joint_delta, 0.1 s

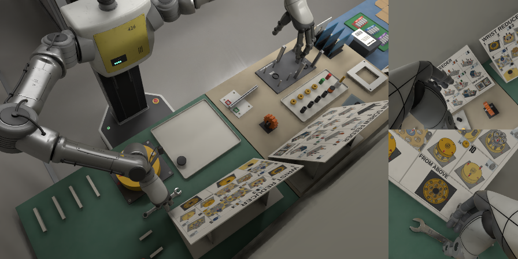R joints 99 59 -108 95 -116 45 -104, 693 -205 41, 4 0 -100, 100 -3 4, 26, tips 15 30 134, 25 71 136, 7 72 136, -11 43 71. L joints 80 83 -34 110 88 -98 46, 591 381 405, 0 0 -100, -100 0 0, 104, tips 9 10 133, 25 -112 135, 7 -113 135, -11 -113 131. Torso joints 646. Base. Camera 915 -279 1025, -35 31 -88, 60 80 4

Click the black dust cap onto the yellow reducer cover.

R537485504534516549543517t498490500i500510500m500510500r500500500 L502499500498500499499500 T499 B500500500
